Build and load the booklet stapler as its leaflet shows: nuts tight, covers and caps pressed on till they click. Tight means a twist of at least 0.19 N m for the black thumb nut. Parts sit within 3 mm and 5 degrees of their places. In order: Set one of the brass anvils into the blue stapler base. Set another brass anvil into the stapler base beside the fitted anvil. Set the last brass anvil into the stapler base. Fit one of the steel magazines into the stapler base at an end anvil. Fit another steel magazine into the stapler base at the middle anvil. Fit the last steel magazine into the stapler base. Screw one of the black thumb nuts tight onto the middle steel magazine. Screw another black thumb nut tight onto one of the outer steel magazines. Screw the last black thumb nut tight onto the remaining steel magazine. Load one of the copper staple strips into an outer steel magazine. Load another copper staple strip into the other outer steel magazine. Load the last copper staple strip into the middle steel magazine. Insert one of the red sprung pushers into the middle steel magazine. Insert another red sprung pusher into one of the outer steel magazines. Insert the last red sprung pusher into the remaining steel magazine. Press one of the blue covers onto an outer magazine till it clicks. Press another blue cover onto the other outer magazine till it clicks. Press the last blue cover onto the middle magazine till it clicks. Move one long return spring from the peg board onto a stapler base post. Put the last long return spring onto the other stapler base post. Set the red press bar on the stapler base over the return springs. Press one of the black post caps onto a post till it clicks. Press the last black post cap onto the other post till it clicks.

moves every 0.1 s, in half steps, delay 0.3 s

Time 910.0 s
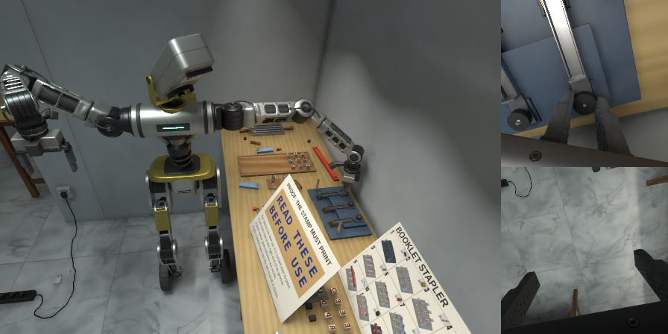C538 R361648429500600500599500515110e320603487 L619739512500600500541500591035e561650537

L500490500500470500500
L500484500500440500500
L500486500500418500500
L500490500500404500500
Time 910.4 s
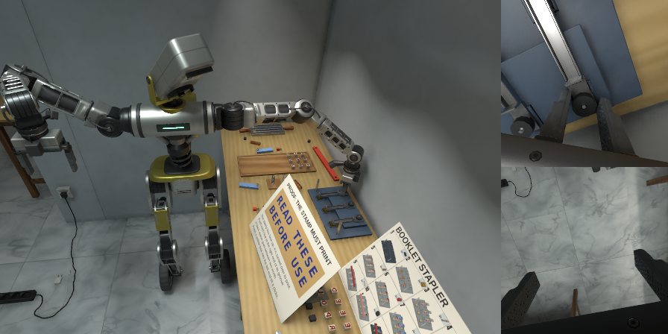C538 R361648429500600500599500515110e320603487 L619740512500600500546500589031e561650537

L500498500500400500500e499500501
L500508500500400500500
L500514500500410500500
L500516500500428500493
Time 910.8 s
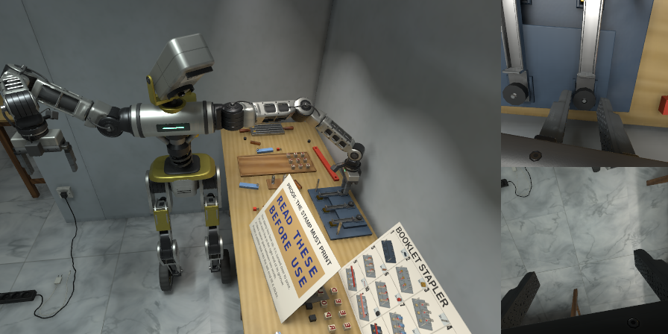C538 R361648429500600500599500515110e320603487 L619737512500600500489500599031e561648538

L500510500500458500500
L500504500500486500493
hold
L500502500500506500500
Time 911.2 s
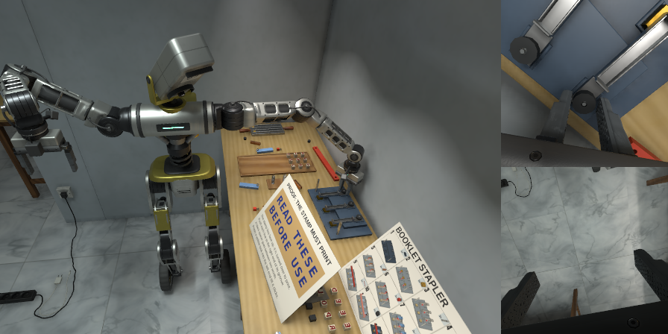C538 R361648429500600500599500515110e320603487 L619739512500600500430500572024e561649536

L500502500500532500500
L500502500500562500500
L500502500500584500500
L500502500500596500500
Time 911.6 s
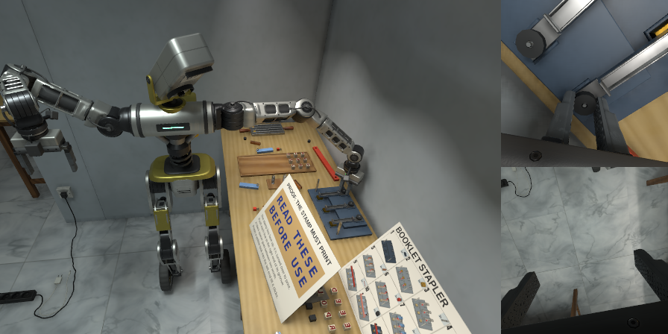C538 R361648429500600500599500515110e320603487 L619739512500600500426500568023e561648536

L500502500500602500500e497508506
L499502501500602500500
L499502501500592500500
L499502501500576500500
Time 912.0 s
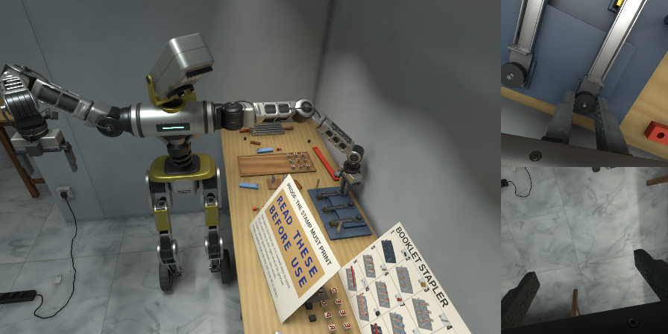C538 R361648429500600500599500515110e320603487 L619739512500600500475500597023e561649536

L500502500500544500500
L500502500500516500500
hold
hold
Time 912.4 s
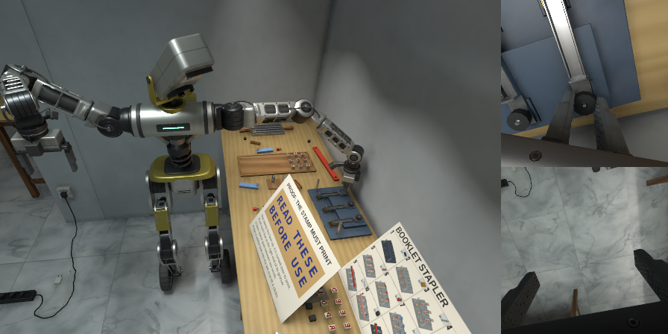C538 R361648429500600500599500515110e320603487 L619739512500600500541500591023e561650537

L499502501500500500510
L499502501500500500508
hold
hold
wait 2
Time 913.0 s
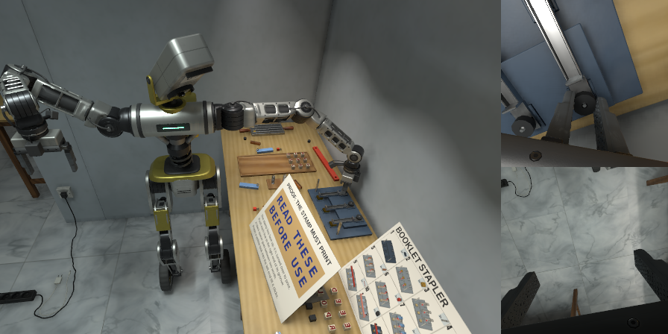C538 R361648429500600500599500515110e320603487 L619739512500600500547500588023e561650537

L501498499500496500500
L501492499500470500500
L500486500500440500500
L499486501500418500500
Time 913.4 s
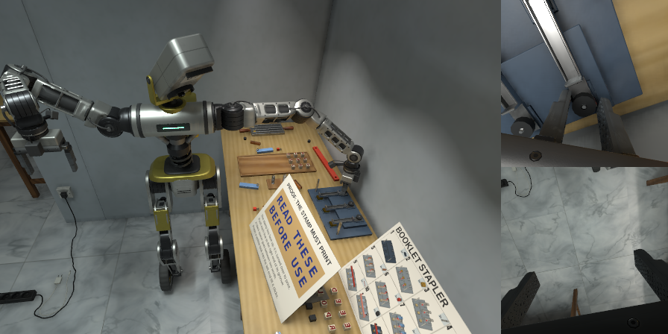C538 R361648429500600500599500515110e320603487 L619740512500600500547500588031e561650537

L500490500500404500500
L500498500500400500500e500500500
L500506500500402500500
L500514500500410500500
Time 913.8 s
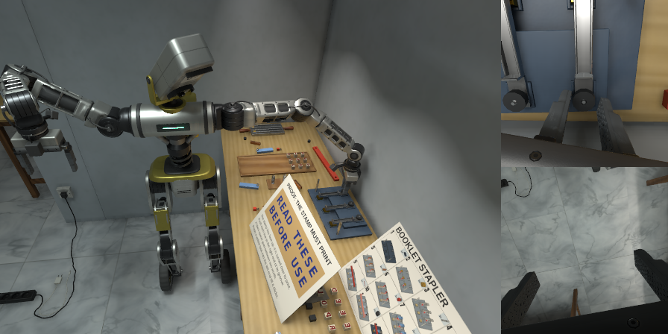C538 R361648429500600500599500515110e320603487 L619737512500600500499500600031e561649538

L500516500500426500493
L500510500500458500500
L500504500500486500493
hold
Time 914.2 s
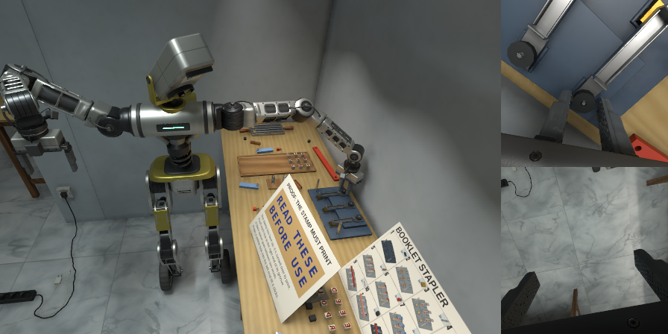C538 R361648429500600500599500515110e320603487 L619739512500600500434500575030e561649537

L500504500500506500500
L500504500500532500500
L500504500500562500500
L500504500500584500500
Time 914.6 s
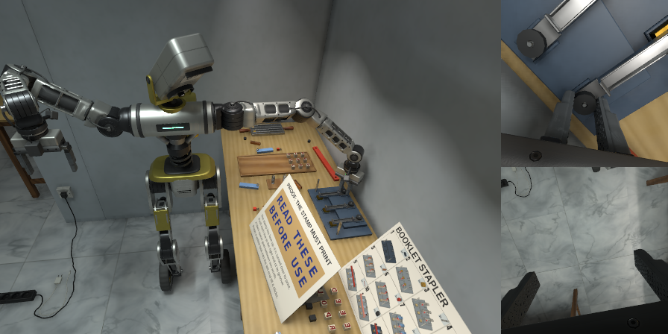C538 R361648429500600500599500515110e320603487 L619739512500600500425500567025e561648536

L500504500500598500500
L500504500500604500500e497510506
L500504500500602500500
L500504500500592500500
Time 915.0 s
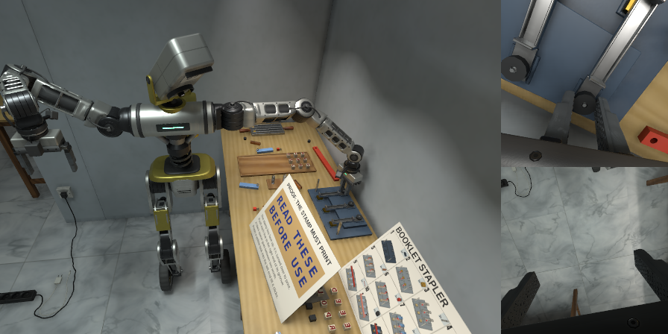C538 R361648429500600500599500515110e320603487 L619739512500600500466500594025e561649536

L500504500500576500510
L500504500500546500506
hold
L500500500
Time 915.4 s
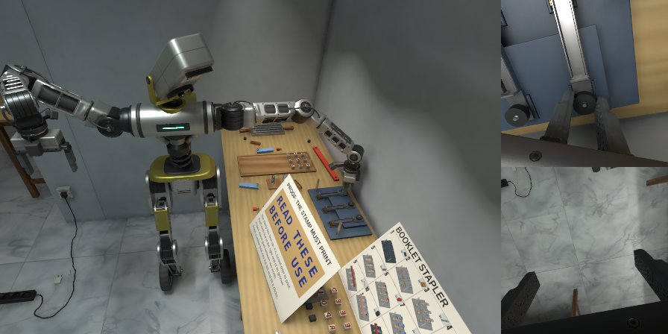C538 R361648429500600500599500515110e320603487 L619739512500600500535500594026e561650537

L500498500500496500500
L500492500500470500500
L499486501500440500500
L499486501500418500500
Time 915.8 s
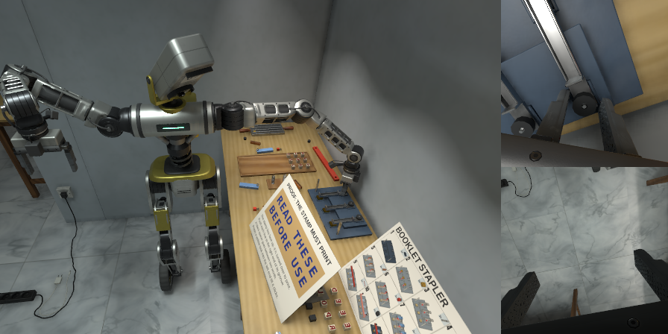C538 R361648429500600500599500515110e320603487 L619740512500600500547500589035e561650537

L500490500500406500500
L501498499500400500500
L500506500500400500500
L500514500500410500500
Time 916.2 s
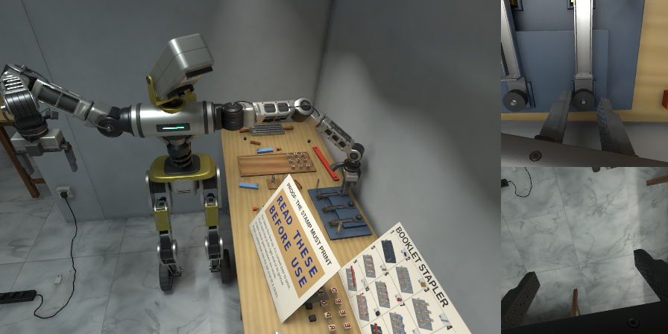C538 R361648429500600500599500515110e320603487 L619737512500600500499500600031e560649539

L500516500500428500493e501504490
L500510500500458500500e500506497
hold
L500500500500498500500
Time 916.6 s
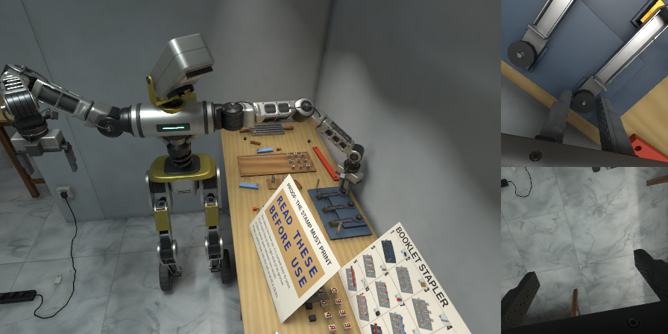C538 R361648429500600500599500515110e320603487 L619739513500600500434500575031e561648537

L500500500
L500500500500500500493
hold
hold
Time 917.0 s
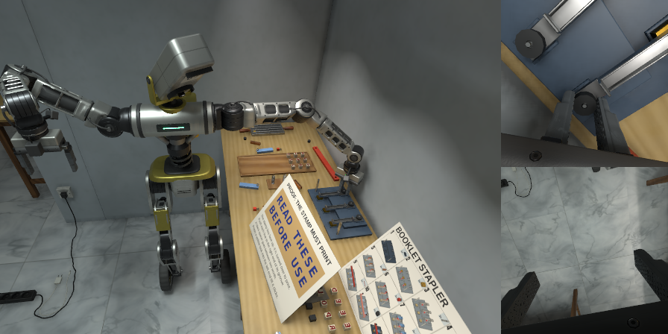C538 R361648429500600500599500515110e320603487 L619740512500600500426500567024e561649536

L500500500500506500500
L500500500500532500500
L500500500500560500500
L500500500500582500500
L500500500500594500500
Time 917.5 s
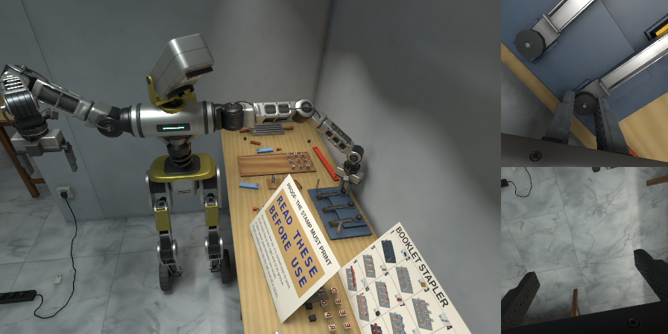C538 R361648429500600500599500515110e320603487 L619740512500600500427500568024e561649536

L500500500500600500500
L499500501500600500500
L499500501500588500500
L499500501500572500510
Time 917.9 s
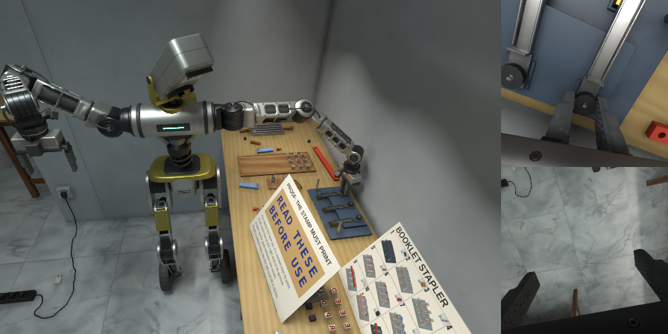C538 R361648429500600500599500515110e320603487 L619740512500600500476500597023e561649537

L500500500500544500508
L500500500
hold
L500500500500494500500
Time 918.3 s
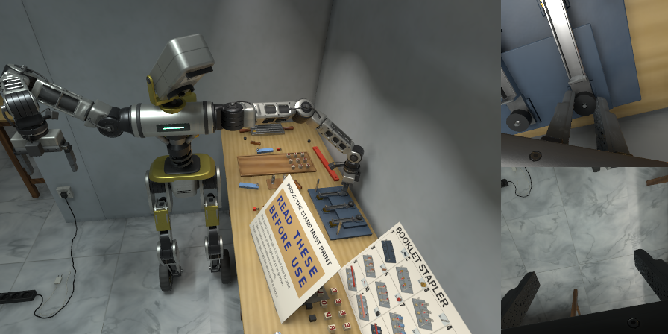C538 R361648429500600500599500515110e320603487 L619740512500600500541500591033e561650537

L500492500500468500500e499506507
L501484499500440500500
L500486500500418500500
L499492501500404500500
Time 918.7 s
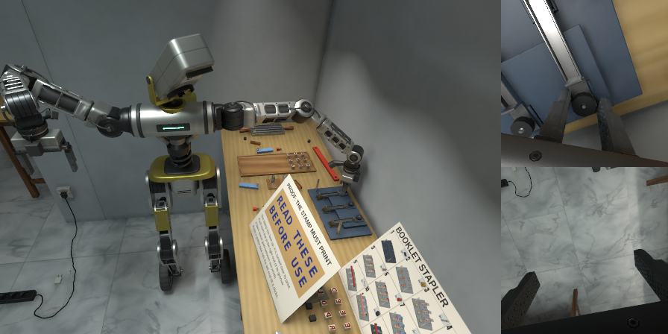C538 R361648429500600500599500515110e320603487 L619740513500600500546500589031e561650537

L500498500500400500500
L501506499500402500500
L501514499500412500500
L500516500500426500493
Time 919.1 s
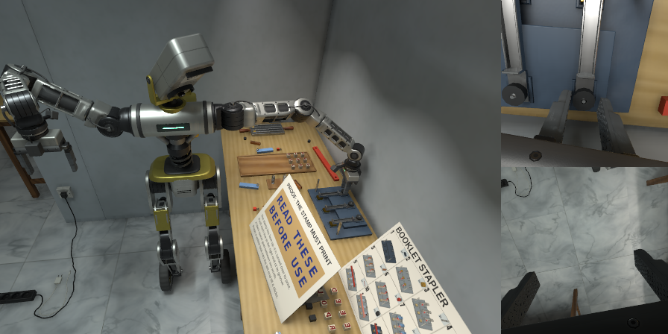C538 R361648429500600500599500515110e320603487 L619737513500600500489500599031e560649539

L500510500500456500500
L500504500500486500493
hold
L500504500500506500500
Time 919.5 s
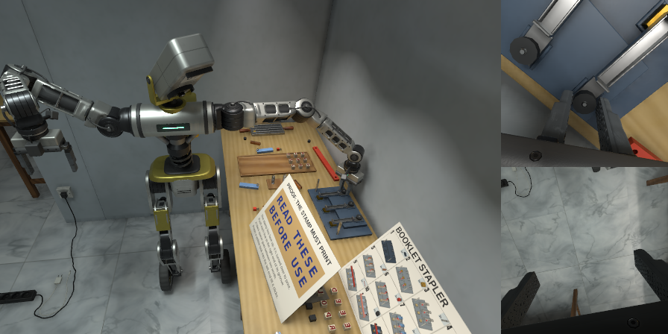C538 R361648429500600500599500515110e320603487 L619739512500600500430500571026e561649536

L500504500500532500500
L500504500500562500500
L500504500500584500500
L500504500500598500500e496510507
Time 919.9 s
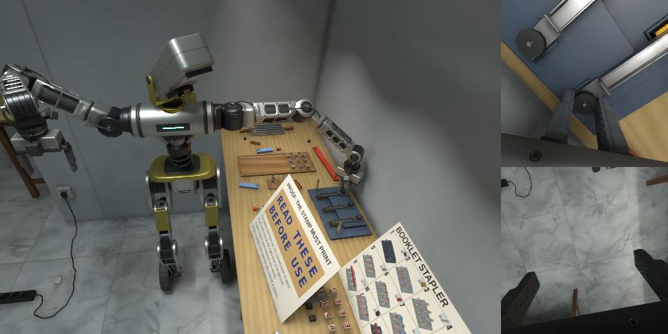C538 R361648429500600500599500515110e320603487 L619739512500600500426500567025e561648536

L499504501500604500500
L499504501500602500500
L499504501500592500500
L499504501500576500500
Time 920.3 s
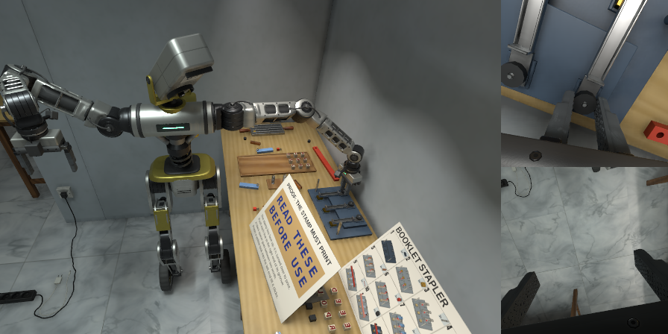C538 R361648429500600500599500515110e320603487 L619739512500600500475500597025e561649537

L499504501500546500500
hold
hold
hold
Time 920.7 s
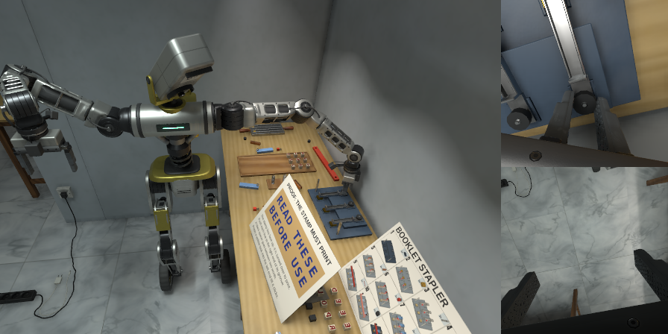C538 R361648429500600500599500515110e320603487 L619739512501600500540500592025e561650537

L499504501500502500510
L499504501500502500506
hold
hold
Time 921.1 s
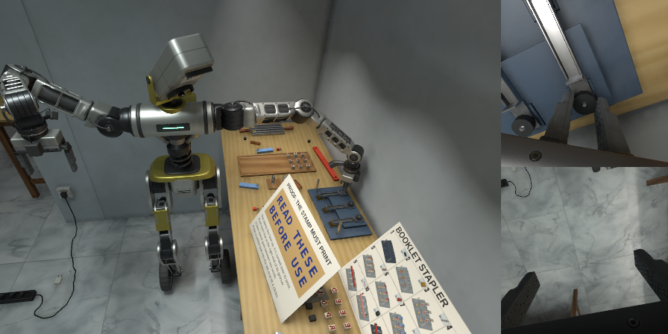C538 R361648429500600500599500515110e320603487 L619739512501600500546500589025e561650538

L500496500500484500500
L500488500500454500500
L500484500500428500500
L500486500500412500500
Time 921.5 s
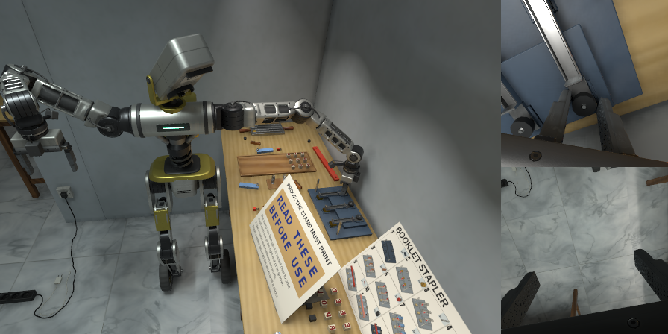C538 R361648429500600500599500515110e320603487 L619740512501600500545500589031e561650538

L500494500499402501500
L500504500499400501500
L501510499500406500500
L500516500500416500500e504508490
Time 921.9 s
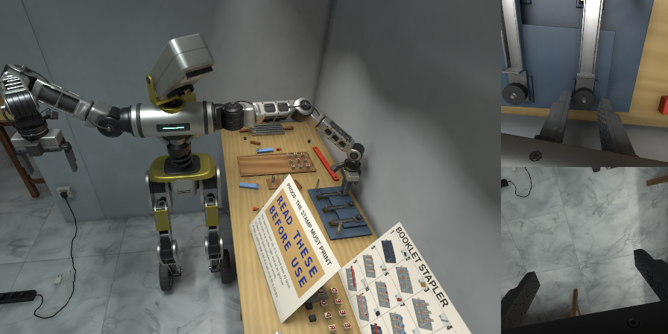C538 R361648429500600500599500515110e320603487 L619737512500600500490500599031e560649539

L500514500500440500493
L500506500500474500500
L499502501500494500493
L500502500500500500500
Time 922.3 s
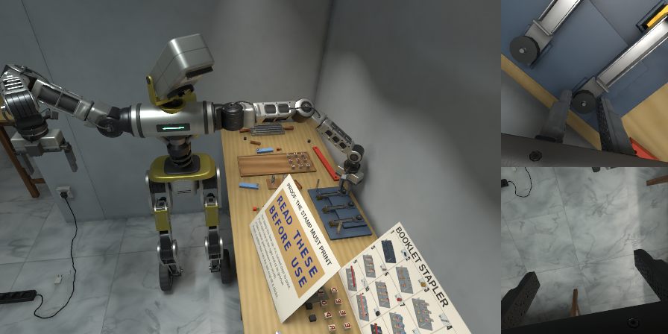C538 R361648429500600500599500515110e320603487 L619739512500600500430500571031e561649537

L500502500500518500493
L500502500500548500504
L500502500500574500500
L500502500500590500500
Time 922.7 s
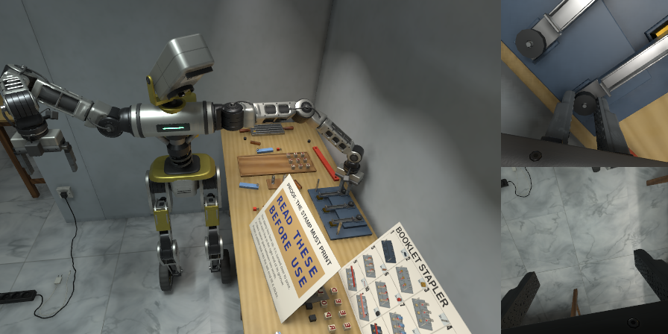C538 R361648429500600500599500515110e320603487 L619740512500600500426500568024e561649536

L500502500500600500500
L500502500500602500500
L500502500500594500500
L500502500500584500500
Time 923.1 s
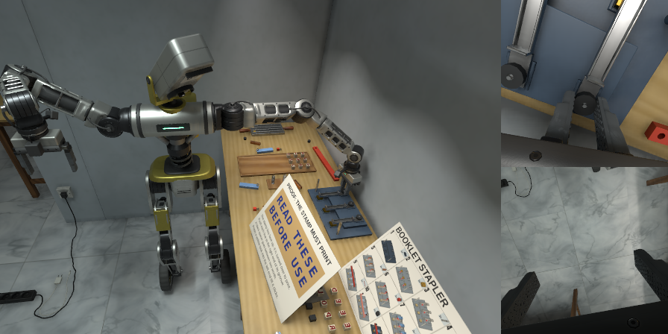C538 R361648429500600500599500515110e320603487 L619740512500600500476500597024e561649536

L500502500500560500510
L500502500500528500508
L500500500
hold
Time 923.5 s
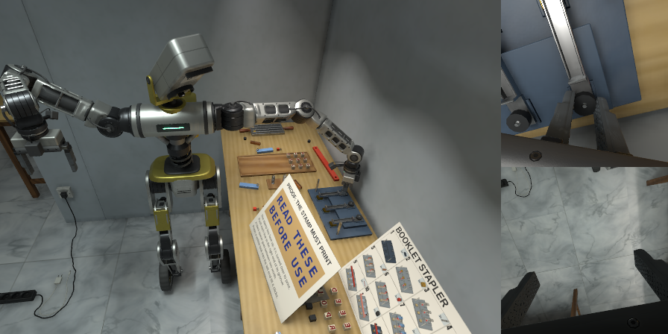C538 R361648429500600500599500515110e320603487 L619740512500600500541500591024e561650537

L499496501500484500500
L500488500500454500500
L501484501500426500500e495498512
L500488500500410500500e496500510
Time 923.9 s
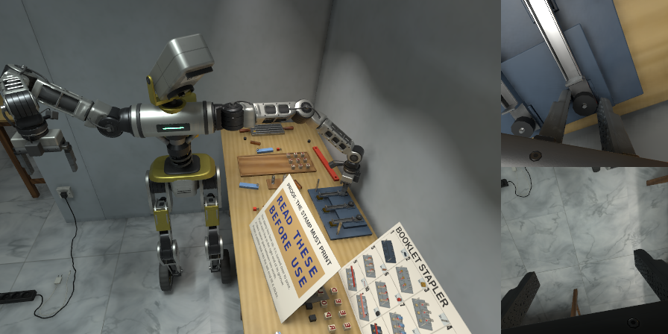C538 R361648429500600500599500515110e320603487 L619740512500600500546500589031e561650537

L500496500500402500500
L500504500500400500500
L500510500500406500500
L500514500500418500500
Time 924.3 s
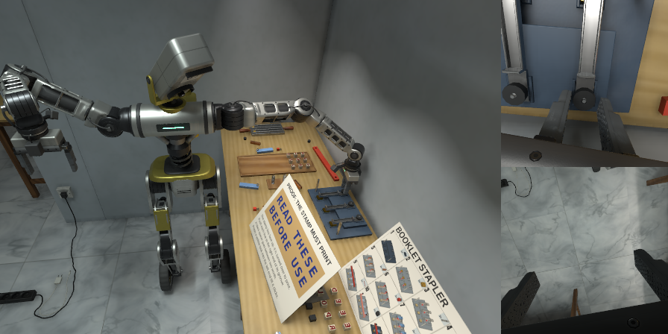C538 R361648429500600500599500515110e320603487 L619737512500600500489500599031e560649539

L500514500500442500493
L500506500500472500500
L500500500500494500493
hold
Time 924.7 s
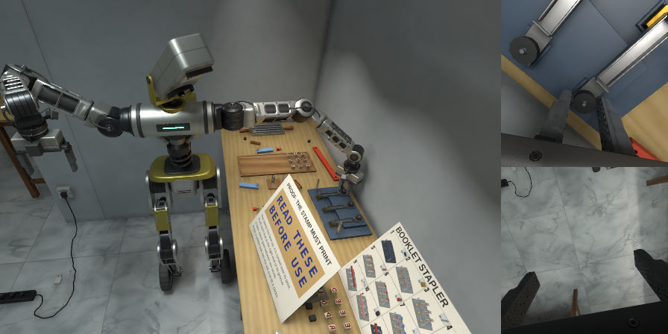C538 R361648429500600500599500515110e320603487 L619739512500600500430500572031e561649537

L500500500500518500493
L500500500500546500504
L500500500500572500500
L500500500500590500500
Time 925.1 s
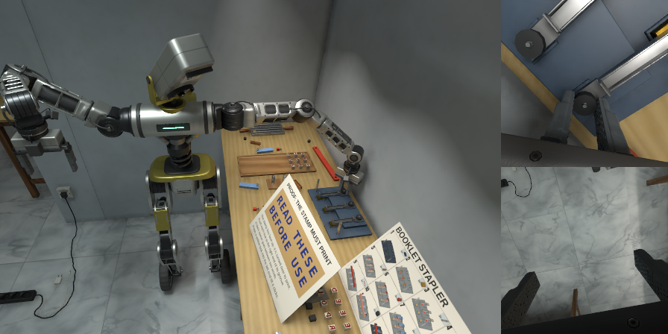C538 R361648429500600500599500515110e320603487 L619740512500600500427500568025e561649536

L499500501500598500500e496506507
L499502501500600500500
L499500501500594500500
L499500501500584500500
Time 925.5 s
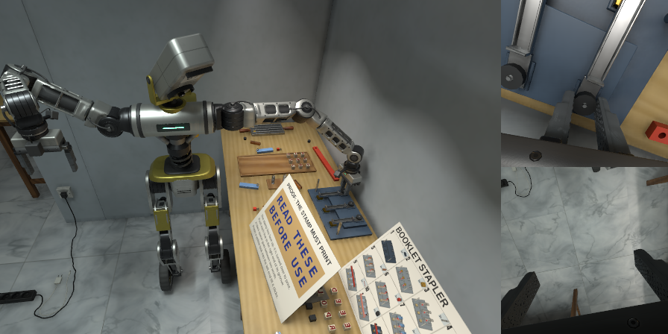C538 R361648429500600500599500515110e320603487 L619740512500600500476500597025e561649536

L499500501500558500510
L499500501500526500506
hold
hold
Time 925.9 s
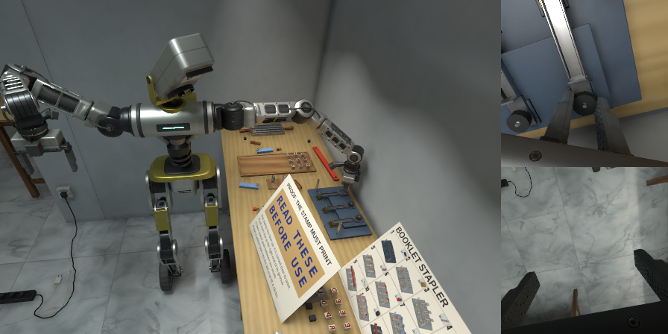C538 R361648429500600500599500515110e320603487 L619740512500600500541500591028e561650537

L501496499500484500500
L501488499500454500500
L500486500500426500500
L499488501500410500500e498502511
